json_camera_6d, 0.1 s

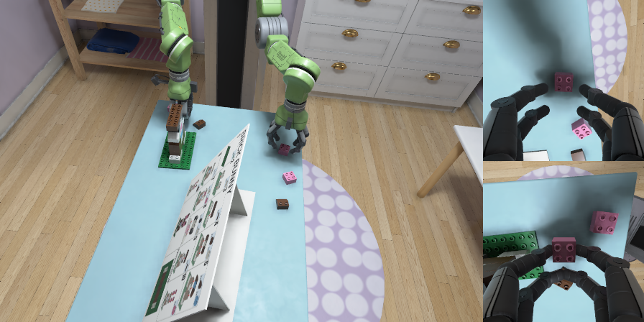R -198 -157 1099, -7 66 75, 13 -74 66, 24, tips 19 -19 146, 18 21 146, -18 5 140, -18 -5 140. L 138 -54 1025, -7 66 75, 95 28 -16, 43, tips 18 29 147, 18 -29 147, -18 -29 146, -18 29 146. Base. Camera 1498, 7 -66 -75
{"right": {"position": [-0.198, -0.157, 1.099], "rotation": [-0.989, -0.141, 0.036, 0.129, -0.738, 0.662], "gripper": 0.024, "thumb": [0.019, -0.019, 0.146], "index": [0.018, 0.021, 0.146], "middle": [-0.018, 0.005, 0.140], "ring": [-0.018, -0.005, 0.140]}, "left": {"position": [0.138, -0.054, 1.025], "rotation": [0.316, -0.700, 0.640, 0.946, 0.280, -0.162], "gripper": 0.043, "thumb": [0.018, 0.029, 0.147], "index": [0.018, -0.029, 0.147], "middle": [-0.018, -0.029, 0.146], "ring": [-0.018, 0.029, 0.146]}, "base": [0.000, 0.000, 0.000]}

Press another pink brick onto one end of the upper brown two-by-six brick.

{"right": {"position": [-0.195, -0.184, 1.066], "rotation": [-0.947, -0.282, 0.156, 0.314, -0.700, 0.641], "gripper": 0.010, "thumb": [0.019, 0.014, 0.127], "index": [0.018, -0.026, 0.118], "middle": [-0.018, -0.024, 0.120], "ring": [-0.018, 0.023, 0.121]}, "left": {"position": [0.138, -0.054, 1.025], "rotation": [0.316, -0.700, 0.640, 0.946, 0.279, -0.162], "gripper": 0.043, "thumb": [0.018, 0.029, 0.147], "index": [0.018, -0.029, 0.147], "middle": [-0.018, -0.029, 0.146], "ring": [-0.018, 0.029, 0.146]}, "base": [0.000, 0.000, 0.000]}
